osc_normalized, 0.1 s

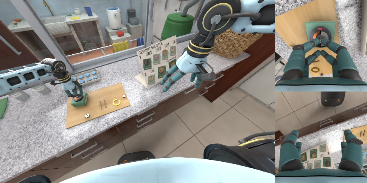R 351 -215 316, 0 0 -100, 0 100 0, 112, tips 19 -66 131, 19 66 131, -19 66 131, -19 -66 131. L 540 329 98, -1 0 -100, 100 -5 -1, 1, tips 19 7 131, 19 -11 131, -19 -8 131, -19 5 131. Base. Camera 128 -10 591, 60 -9 -79, -14 -99 0

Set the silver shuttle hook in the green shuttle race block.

[0.000, 0.000, 0.000, 0.000, 0.000, 0.000, -1.00, 0.000, 0.000, 0.000, 0.000, 0.000, 0.000, 0.000, 0.000, 0.000, 0.000, 0.000, 0.000, 0.000, 0.000, 0.000, 0.000, 0.000, 0.000, 1.00, 0.000, 0.000, 0.000, 0.000, 0.000, 0.000, 0.000, 0.000, 0.000, 0.000, 0.000, 0.000, 0.000, 0.000, 0.000]
